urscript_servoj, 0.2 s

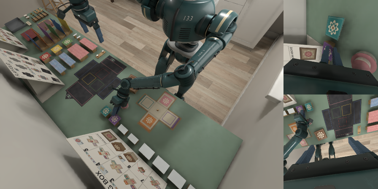R joints 139 29 -124 70 -49 100 -148, 499 -224 1219, 0 0 -100, 0 -100 0, 110. L joints 81 1 -106 59 -136 56 -9, 665 -17 866, 70 1 -72, -72 0 -70, 12. Torso joints 384. Base. Camera 753 365 1643, -32 -38 -87, -67 74 -8
servoj([2.4300, 0.5051, -2.1626, 1.2207, -0.8592, 1.7420, -2.5897]) # right
rq_move(0) # right
servoj([1.4208, 0.0214, -1.8423, 1.0332, -2.3697, 0.9802, -0.1642]) # left
rq_move(227) # left
set_torso([0.384])
set_base([0.000, 0.000, 0.0000])

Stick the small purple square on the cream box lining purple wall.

servoj([1.4228, 0.0249, -1.8419, 1.0404, -2.3699, 0.9832, -0.1625]) # left
rq_move(255) # left
set_base([0.000, 0.000, 0.0002])
